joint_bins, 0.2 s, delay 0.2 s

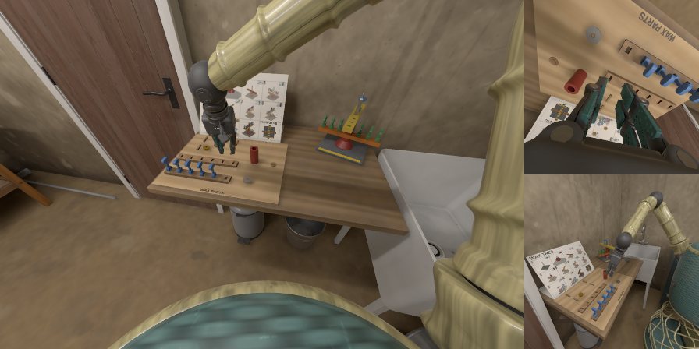R joints 145 12 53 114 -64 -55 85, 637 85 140, 34 -2 -94, 6 100 0, 26. Torso joints 465. Base. Camera 132 -5 478, 72 -4 -69, -6 -100 0

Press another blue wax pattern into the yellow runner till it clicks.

129 117 129 124 133 128 144 59 128 128 128 128
